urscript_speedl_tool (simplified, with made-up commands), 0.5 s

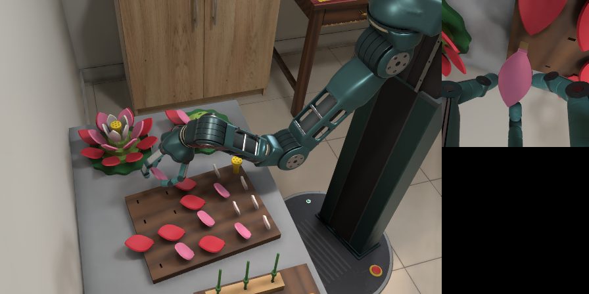R -144 932 756, -58 80 -17, 15 -10 -98, 45, tips 0 -34 152, 29 16 152, -23 13 151. Base. Camera 1057, 2 74 68, 100 -3 0

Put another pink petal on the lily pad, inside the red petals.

speedl(in_tool([0.046, -0.175, -0.161, -0.47, 0.09, -0.65]), a=5)
rq_move(183)
set_thumb([0.000, -0.002, 0.000])
set_index([0.006, 0.003, 0.001])
set_middle([-0.005, 0.002, 0.002])
set_base([0.000, 0.000, 0.000])
